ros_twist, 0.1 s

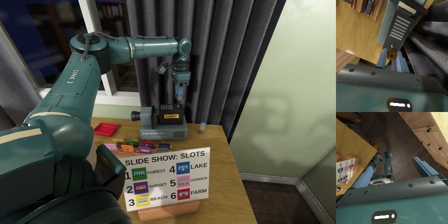R 353 -264 415, 0 0 -100, 0 -100 0, 110. L 536 376 227, 1 0 -100, 60 80 0, 25. Base. Head 41 34. Camera 96 58 505, 62 54 -56, 66 -75 0

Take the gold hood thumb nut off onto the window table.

right_twist: {linear: {x: 0.000, y: 0.000, z: 0.000}, angular: {x: 0.00, y: 0.00, z: 0.00}}
right_gripper: {position: 0.110}
left_twist: {linear: {x: 0.005, y: -0.050, z: -0.038}, angular: {x: 0.00, y: 0.00, z: -0.44}}
left_gripper: {position: 0.017}
cmd_vel: {linear: {x: 0.000, y: 0.000}, angular: {z: 0.00}}
head: {pan: 0.00, tilt: 0.00}
